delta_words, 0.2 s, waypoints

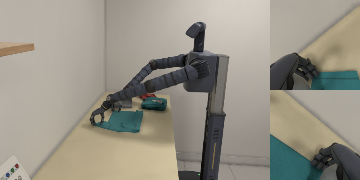R -141 710 2089, 0 100 0, -99 0 11, 32, tips 15 23 124, 21 70 125, 4 71 125, -12 71 122, -27 72 109. L -255 710 1796, 0 100 0, 99 0 -11, 32, tips 15 -23 124, 21 -70 125, 4 -71 125, -12 -71 122, -28 -73 109. Base. Camera 726, 1 24 97, 100 -3 0

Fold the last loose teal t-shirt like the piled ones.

R right 4 down 3 tipright 1 close 8t500505500i500497500m500496500r500494500l500495500 L right 3 down 3 tipright 1 close 9t500495500i500504500m500505500r500506500l500505500 B500500500
